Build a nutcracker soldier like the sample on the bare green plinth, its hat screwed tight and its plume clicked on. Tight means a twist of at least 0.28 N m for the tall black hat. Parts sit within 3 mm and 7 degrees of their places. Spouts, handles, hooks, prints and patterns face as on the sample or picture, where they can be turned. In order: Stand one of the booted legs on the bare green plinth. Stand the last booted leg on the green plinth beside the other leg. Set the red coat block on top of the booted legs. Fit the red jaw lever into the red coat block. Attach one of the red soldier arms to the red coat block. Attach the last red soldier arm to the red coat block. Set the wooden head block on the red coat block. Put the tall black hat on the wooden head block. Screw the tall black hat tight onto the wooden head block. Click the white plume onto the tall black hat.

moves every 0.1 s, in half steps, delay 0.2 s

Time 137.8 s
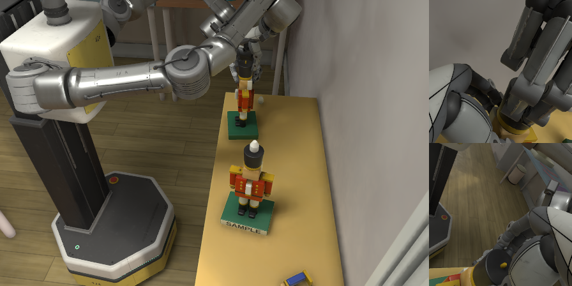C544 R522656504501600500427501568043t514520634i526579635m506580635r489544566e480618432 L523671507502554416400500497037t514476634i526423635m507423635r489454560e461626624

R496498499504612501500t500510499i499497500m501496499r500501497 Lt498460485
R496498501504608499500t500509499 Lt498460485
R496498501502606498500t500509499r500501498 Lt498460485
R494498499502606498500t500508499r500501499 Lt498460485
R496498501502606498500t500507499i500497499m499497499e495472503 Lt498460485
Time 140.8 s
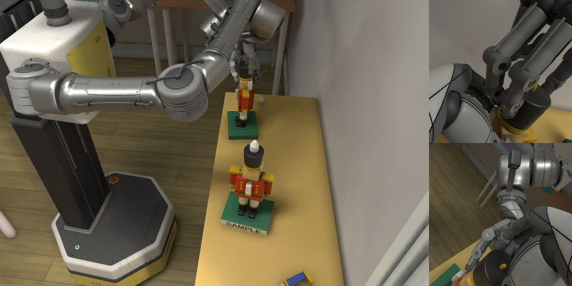C544 R523656504501600500463501593053t513516634i526585636m507586636r489544571e479617416 L523671506503555416400500497037t514476634i526423635m507423635r489454560e461626624

R492498500500470502500t500505499i499499499m500499499r500500499 Lt498460485
Rt501511498i499497499m500497498r500500497 Lt498460485
Rt501515497i500494499m500495498 Lt498460485
Rt501513498m500495499r500500497 Lt498460485
Rt501515498i500494499m500493499r500500497 Lt498460485
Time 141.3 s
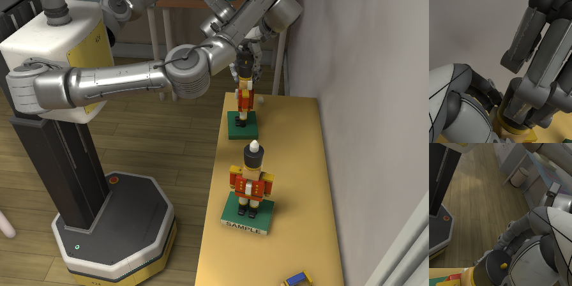C544 R522656504500600501421500561045t514520634i525580635m507581635r489544570e480618435 L523671506503555416400500497037t514476634i526423635m507423635r489454560e461626624

Rt502523495i499490498m500489497r500500497 Lt498460485
R496498499500506500500t504537488i498483496m499483494r500501497e500494502 Lt498460485
R496498497500516500500t505544484i498479495m499480493r500501497 Lt498460485
R495498497500526500500t505545483i498479494m499479492r500501497 Lt498460485
R494498499500536500500t505544483i497478494r500501497 Lt498460485
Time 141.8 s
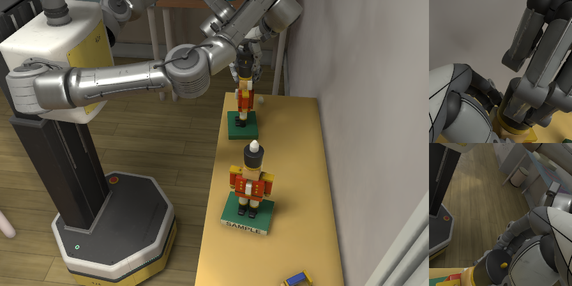C544 R522656504500600500422500562041t514521634i526578635m507579635r489544565e480617435 L523671506503554416400500497037t514476634i526423635m507423635r489454560e461626624

R496498499500550500500t505545483m499479493 Lt498460485
R496498499502554500500t505544483i496479494r500501498 Lt498460485
R496498497502534500500t505543484i496480495m499480494r500501499e496500460 Lt498461485
R498498498502514500500t505541485i495482495m499481493r500501499 Lt498461485m499521491
Rt504539487i495483496m499482494 Lt498461486
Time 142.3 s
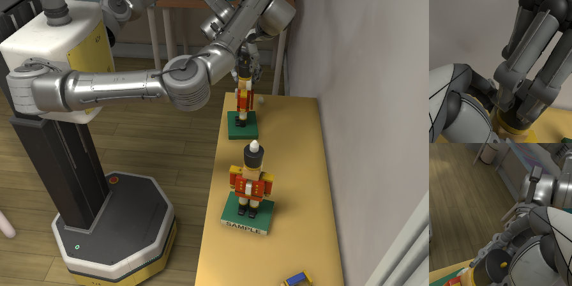C544 R522656504500600500447500585040t514521634i528577635m507579635r489546561e480618422 L523671506501554416400500499037t514476633i526423635m508421636r489454560e461625624

Rt504537488i495484496m499483494 Lt498462486
Rt504536489 Lt498462486
Rt504535489i496484496m500484495 Lt498467489i498517495m498519493
R496498499500496500500t504534489 Lt498486497i499507499m499508498
R496498499500486500500t504534490i496485496 Lt500501500i499500500m500499500
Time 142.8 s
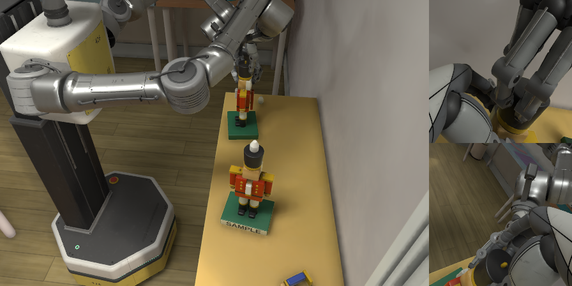C544 R522656504500600500450500587041t514521634i527577635m507579635r489547560e479618421 L523671506501554416400500499037t514475633i527423635m509421636r489454560e461625624

R498498500500488500500t504535489i496484496 Li499499500
R498498500500494500500t504536488i496483495m499483494 Li500499500m500499500
R496500497500488498500t505537488 Lt500499500i500499500m500499500
R496500497500474498500t504533490i497484496m500485495 Lt500501500i500498500m500498500
R496500497500464500500t501514498i499493499m501494499 Lt499505500i500494500m500495500r500501502
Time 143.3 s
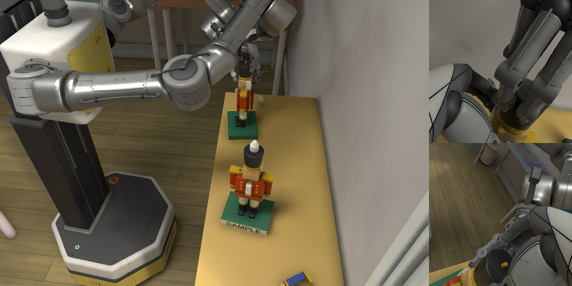C544 R522656504500600500442500581041t514522634i526578635m506579635r489547560e480618424 L523671506502555416400500497042t514478633i527421636m509419636r489454560e461626624

R496502497498464500500t500499500i501500500m501500500 Lt499509500i499492500m499493499r500501506
R496502497498476500500m501501500 Li499493500m498494499r500501506
R496500497500490500500i500501500 Lt499504500m498497499r500501506
Rt500500499i500501500m500501500 Lr500501505
Rt500499500i500503500m500502500 Lr500501504
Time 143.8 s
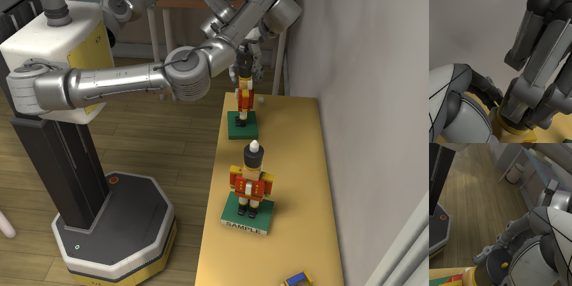C544 R522656504500600500423500564045t513519634i527579635m506581635r489547560e480618433 L523671506503554416400500497058t513486634i526413636m508412636r489455566e461626624

Rt499494500i500507500m500506500r500499502
Rt499492500i499509500m500510500r500499505
Rt499495500i499506500m500507500r500499506 Lr500500501
Rm500502500r500499506
Rt500501500m500498500r500499505
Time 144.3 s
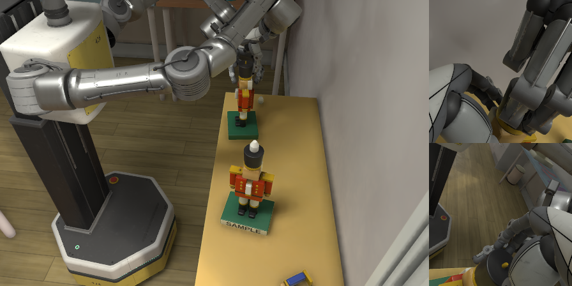C544 R522656504500600501423500564059t512513634i526588635m506589635r489545564e480618434 L523671506503554416400500497059t512487634i526412636m507412635r489456571e461626624

Rr500498504
R496500497r500499503
R499500496
hold
hold
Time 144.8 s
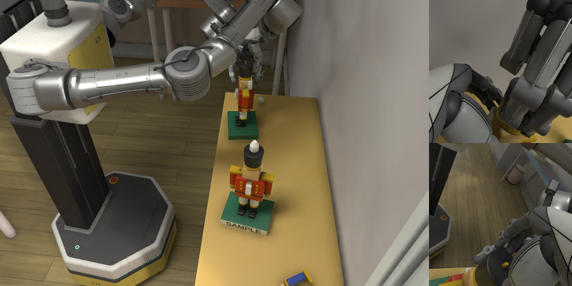C544 R522656504500600501423500564059t512513634i526588635m506588635r489543571e480618434 L523671506503554416400500497059t512487634i526412636m507412635r489456571e461626624

hold
R493468494e500476508 L495488524504500499500
R487442483e496458491 L494482552511502498500
R469440451e495456442 L490496569521504496500
R454460415e492472396 L488518571531504496500t500498501i500502500m500502500
R446476395500500500500 L491532565538506495500t501495501i500505500m500505500
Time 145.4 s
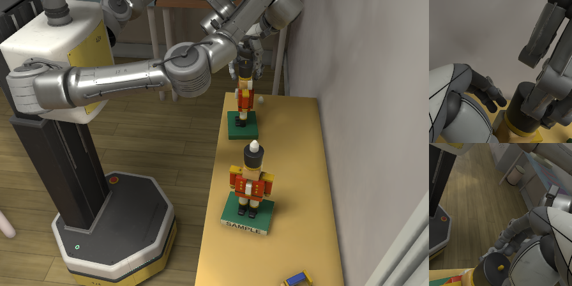C544 R522652503500600500423500564059t512513634i526588635m506588635r489544571e480613432 L523670510503556417400500497059t512487634i526412636m507411635r489456571e457620626

R446484395 L497538556540506496500t501495500
R453488411 L506542550540508496500t501496500i500505500m500505500
R459492428e482504429 L514546544540508496500t501496500i500505500m500505500
R470494449e485500452 L523548535540508496500t501496500m500504500
R481494463e490498471 L533550527541508498500m500502500
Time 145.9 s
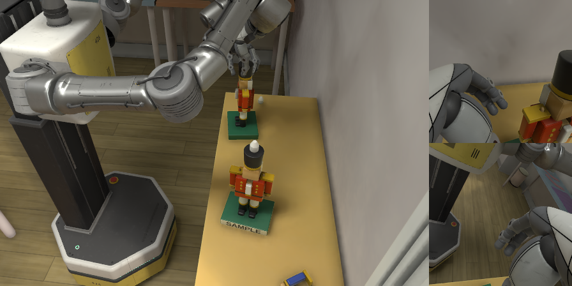C544 R509644479501600500423501564059t512513634i526588635m506588635r489544571e475610402 L522679530502580440400505504049t513482634i526417636m507417635r489456571e450612629

R490498480 L541552519541508498500t501486498i499507499m500507499r500500498
L548552514539508498500t500500499i500501500m500501500r500501500
L551552512539508498500t500502500i500499500m500499500
L549552510537508497500r500500501
L542548506533506499500i500498500
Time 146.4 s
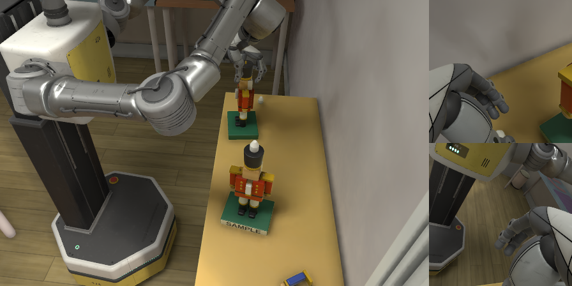C544 R505643471501600500423500564059t512513634i526588635m506588635r489544571e472610394 L532693538500596472401504513031t515472633i525425635m507424635r489456570e460617624

L534542505527504499500
L522534502519502498500
R496498499 L512524500511502498500
L502512498
hold
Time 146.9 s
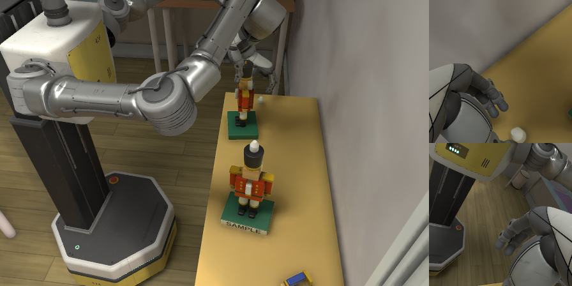C544 R505643471500600500423500564059t512513634i526588635m506588635r489544571e472610394 L543706542500600498402500519040t514477634i525421635m507421635r489456571e472624615

hold
hold
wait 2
L500496500
hold
hold
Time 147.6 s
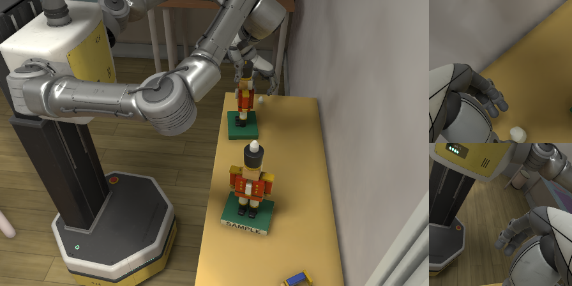C544 R505643471500600500423500564059t512513634i526588635m506588635r489544571e472610394 L543708542500600500402500520040t514477634i525421635m507421635r489456571e473625615

hold
L496518499t500497500i500504500m500503500
L496536499t500498500i500501500m500501500
L496542499t500493499i500503499m500503499r500500499
L496536497t500499500i500502500m500502500r500501500
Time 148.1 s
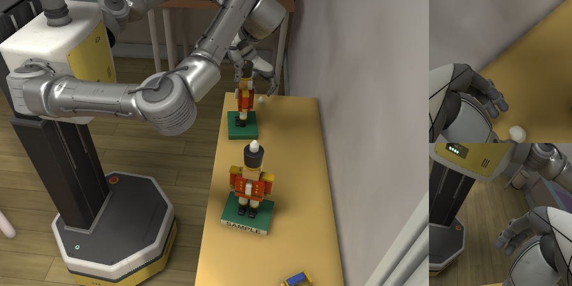C544 R505643471500600500423500564059t512513634i526588635m506588635r489544571e472610394 L543710542500600500402500519037t514476634i525423635m507422635r489456571e473625614

L496526499t500497500i500504500m500504500r500500501
L498518500t500498501m500504501r500500501
Li500505500m500504500
Lt501497500i500504500m500505500
Lt501495500i500504500m500505500
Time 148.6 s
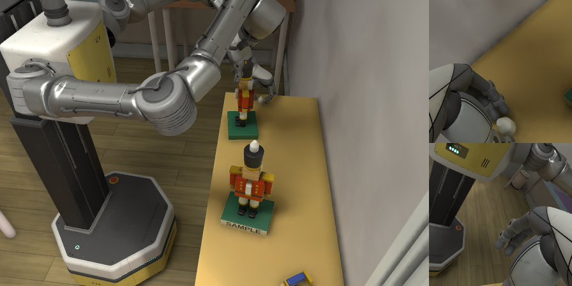C544 R505643471500600500423500564059t512513634i526588635m506588635r489544571e472610394 L543718542500600500402500519029t515472634i525427635m507427635r489457572e475630613

Li500505500m500505500
Lt501496500m500505500
Lt501496500i500505500m500505500
Lt500501500i500505500m500501500
Lt500496499i500501499m500501499r500500499
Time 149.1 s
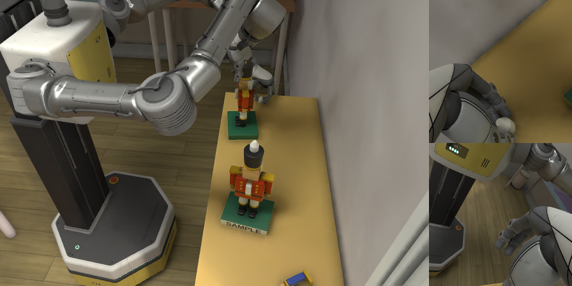C544 R505643471500600500423500564059t512513634i526588635m506588635r489544571e472610394 L543718542500600500402500519017t516467634i526434635m507434635r489457572e475630613

L496494499t501490497i499503498m500503498r500500497
L496488499t501485496i499503498m500505498
L498476498t501490497m500504498r500500497
L498468498t501491498i499505499m500505498r500500497
L498476500t500491498r500500497
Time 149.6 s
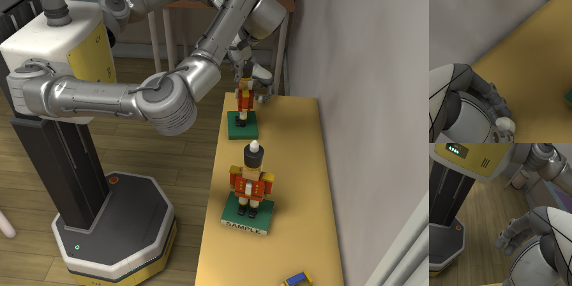C544 R505643471500600500423500564059t512513634i526588635m506588635r489544571e472610394 L543717542500600500402500519014t516465634i526434635m507435635r489457569e475630614

Lt500491498r500500497
Lt501490497r500499497
hold
L496494497t501490497r500499497e505496495
L493472493500502500500e503482496
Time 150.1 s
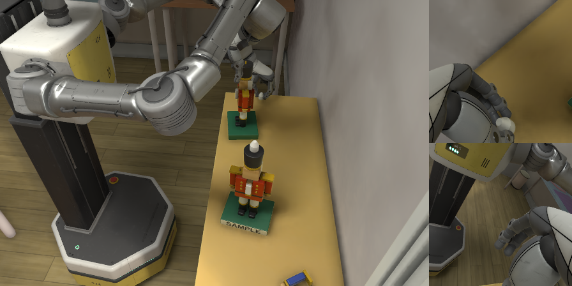C544 R505643471500600500423500564059t512513634i526588635m506588635r489544571e472610394 L543714542500600500402500519014t516465634i526435635m507435635r489456564e474628614

L492446488500506500500
L488420481500512500500t501490497r500499498
L485404474500516500500t501490497
L482396470500518500500t501490497r500498499
L482396470500518500500t501488497i499506498m499506498
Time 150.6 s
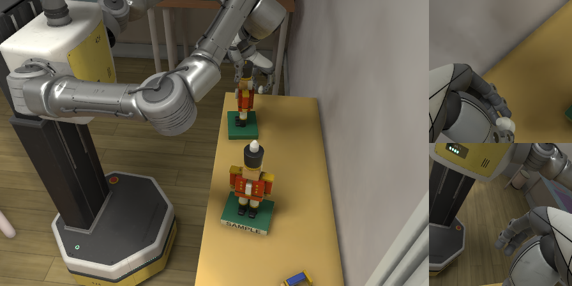C544 R505643471500600500423500564059t512513634i526588635m506588635r489544571e472610394 L542701539500600500403500525014t516465634i526435635m507435635r489455561e473622615

L482398470500518500500t501487496i499507497m499507497
L482398470500518500500t501487496i499507498
L482396468498520500500t501487496
L481398465498520502500t501487496
L479400463500518502500t501487496e504468489
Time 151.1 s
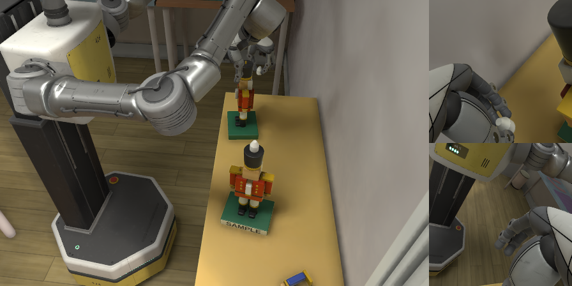C544 R505643471500600500423500564059t512513634i526588635m506588635r489544571e472610394 L537674532501600500409501541014t516465634i526435635m506435635r489453560e470612616

L475402460500518500500t501487496
L473406454500520500500t501487496
L468414445500520500500t501487496
L462432435500520500500t500487496m500506498
L457452428500518500500t500487496
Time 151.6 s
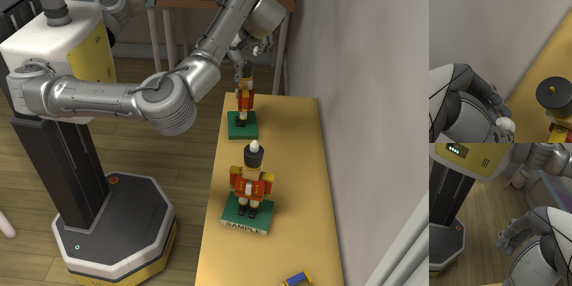C544 R505643471500600500423500564059t512513634i526588635m506588635r489544571e472610394 L532649521501600499417501557014t516465634i526435635m506435635r489453560e470604613

L461476433500514500500t500487496
L468494445498510500500t500487496
L480510467498506500500t500487496
L491518486t500487496
L496514497t500487496
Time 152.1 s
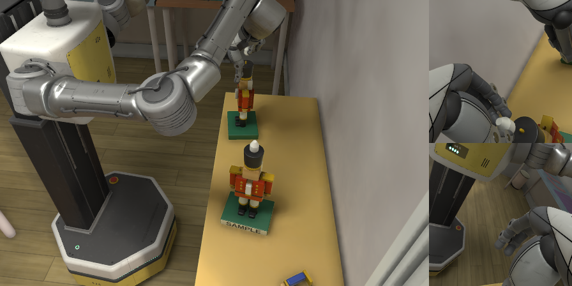C544 R505643471500600500423500564059t512513634i526588635m506588635r489544571e472610394 L523641505501600499426502567014t516465634i526435635m507435635r489453560e477600605

Lt500487496
Lt500487496
Lt500487496
Lt501484495i498509497m500508497
L496506497t502473489i497514494m499513493r500501501
L496514497t503466485i497517493m499516492e505504497
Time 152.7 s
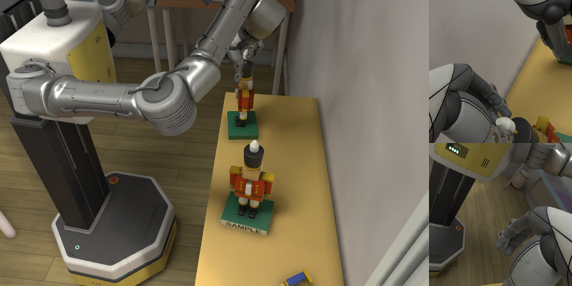C544 R505643471500600500423500564059t512513634i526588635m506588635r489544571e472610394 L522644505501600499426502567014t516465634i526435635m507435635r489453560e478601605

L496518497t503466485i497518493m499517492e505504495
L498516498t503466485r500499499e505506497
L498512500t503466485e502504498
L496510499t503466485e505508497
L496506499t503466485e505508497
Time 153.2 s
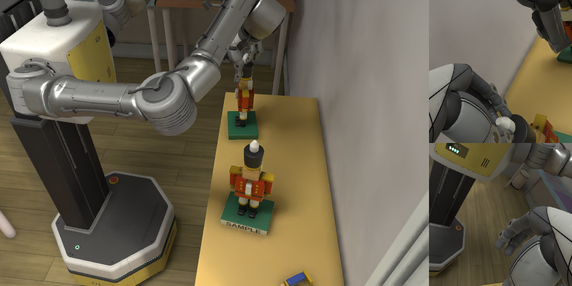C544 R505643471500600500423500564059t512513634i526588635m506588635r489544571e472610394 L522648504501600499426502567012t516464634i526435635m506436635r489453561e478602605

Lt503466485e505506495
Lt503466485
Lt503467485
Lt503467485
L498508500t502467485
L496514499t502467485
L496518499t502467485
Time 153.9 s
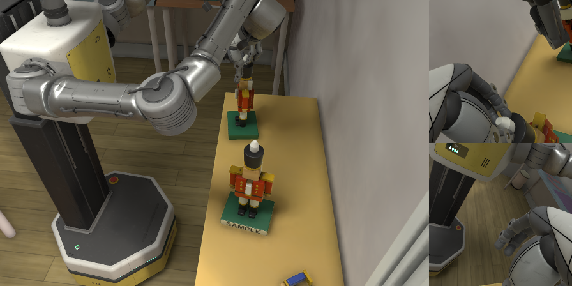C544 R505643471500600500423500564059t512513634i526588635m506588635r489544571e472610394 L522649505501600499426502567012t516464634i526435635m506436635r489453560e478603605

L498522500502502500500t502467485
L500522500t504466485
L500522500t504466485
Lt504466485
Lt504466485
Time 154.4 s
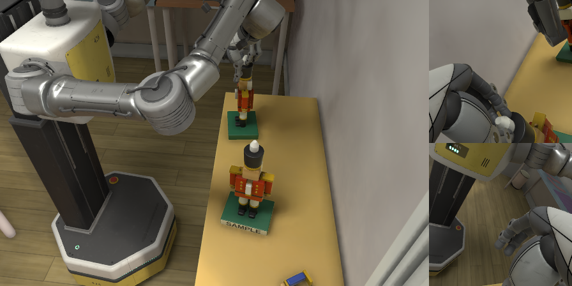C544 R505643471500600500423500564059t512513634i526588635m506588635r489544571e472610394 L522649504502600498426503568011t516463633i526435635m506436635r489453560e478603605

Lt504466485
L498512500t504467485
L498502498500502500500t503474489i498514495m500512494
L501500496t501491497i499505498m500504498
L498498498t500501500i499500500m499500500
Li499499500m499500500
Li500499500m500499500
